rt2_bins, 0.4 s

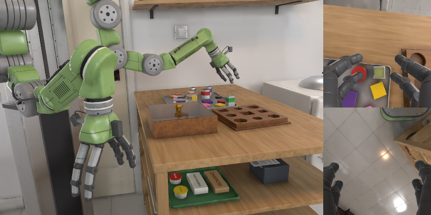R 451 -266 928, 0 0 -100, -1 100 0, 126, tips 18 -74 147, 18 74 147, -18 74 147, -18 -74 147. L 468 677 1000, 40 40 -82, 70 -71 0, 55, tips 18 38 147, 18 -33 147, -18 -33 147, -18 33 147. Base. Camera 830 -648 1226, -49 83 -27, 87 50 -4

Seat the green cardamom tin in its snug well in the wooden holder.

0 128 128 128 128 128 128 0 128 128 128 128 128 128 128 128 128 128 128 128 136 128 88 129 128 128 173 128 125 127 128 130 127 128 130 127 128 126 127 128 128 128
